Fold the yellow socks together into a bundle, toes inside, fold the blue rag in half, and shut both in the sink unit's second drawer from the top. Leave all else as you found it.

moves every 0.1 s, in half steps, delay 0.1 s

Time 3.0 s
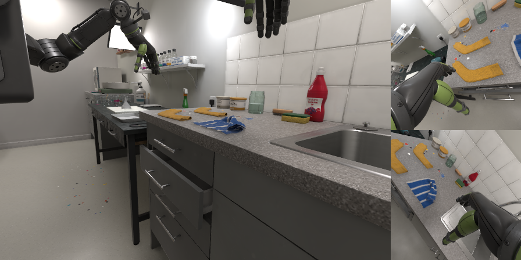C513 R530470367499600499555501584096t515488623i521606624m504606625r487607622l472604602e532463283 L450487461499600500445500416096t515512623i521394624m504394625r487393622l472396602e371479430

B553550453
B552550454
B551549455
B550547456
B548546458
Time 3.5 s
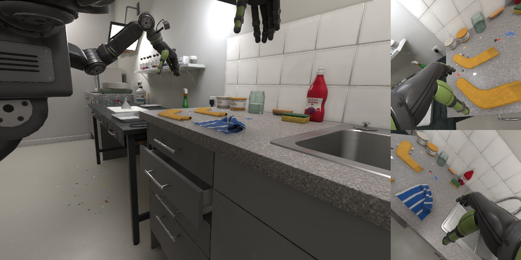C513 R531470382499600499568501573096t515488623i521606624m504606625r487607622l472604602e518463299 L468487489499600500432500427096t515512623i521394624m504394625r487393622l472396602e385479473

B546544460
B543541462
B540538464
B536536468
B532532471
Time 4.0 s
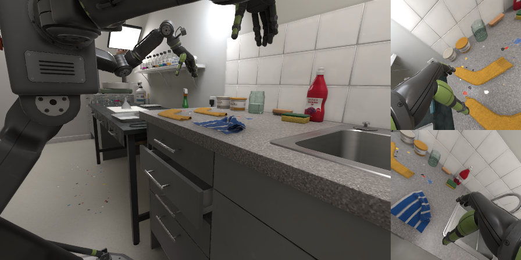C513 R534470396499600499579501561096t515488623i521606624m504606625r487607622l472604602e507463318 L489487511499600500421500439096t515512623i521394624m504394625r487393622l472396602e406479512

B528528475
B524524478
B520519482
B515515486
B510510491
